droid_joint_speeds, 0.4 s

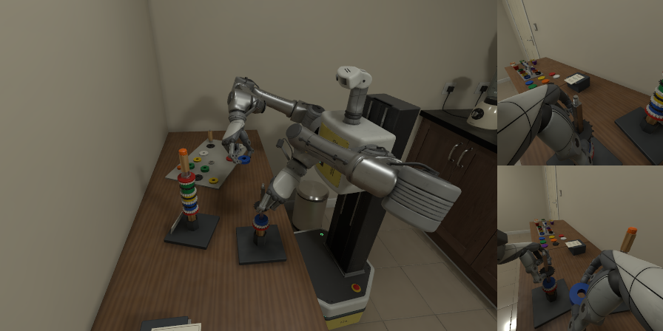R joints 98 53 -67 121 93 -49 68, 517 86 262, -31 39 -87, 78 63 0, 25, tips 15 21 122, 17 77 123, 7 48 68, -12 47 60. L joints 100 83 -74 138 -110 94 -38, 500 247 190, 42 -28 -86, -56 -83 0, 27, tips 15 -21 122, 17 -80 124, 7 -48 68, -11 -47 60. Torso joints 563. Base. Camera 690 834 710, -21 -83 -52, -97 23 2

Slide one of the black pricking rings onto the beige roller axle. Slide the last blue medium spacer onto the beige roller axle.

[0.00, 0.00, 0.00, 0.00, 0.00, 0.00, 0.00, 0.90, 0.000, 0.000, 0.000, 0.000, 0.000, 0.000, 0.000, 0.000, 0.000, 0.000, 0.000, 0.000, -0.19, -0.09, -0.12, 0.10, -0.28, -0.03, 0.20, 0.88, -0.001, 0.004, 0.001, -0.003, -0.002, 0.002, 0.000, 0.000, 0.000, 0.000, 0.000, 0.000, 0.001, 0.000, 0.000, 0.000]
